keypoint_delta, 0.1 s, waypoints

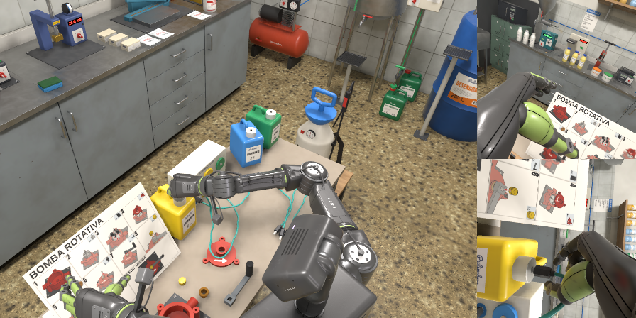R -160 962 921, -27 64 72, -96 -12 -26, 17, tips 14 24 124, 15 68 125, 7 44 68, -10 40 61, -22 40 55. L -270 774 463, -25 52 82, 97 18 19, 96, tips 15 12 123, 21 -106 124, 4 -106 125, -13 -107 122, -28 -104 102. Base. Camera 1180, 3 66 75, 100 -4 0

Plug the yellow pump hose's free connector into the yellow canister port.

R501499501493498498502498500t500502501i500499500m500500506r500500501l501499504 L501500500499500500499500500 B500500499
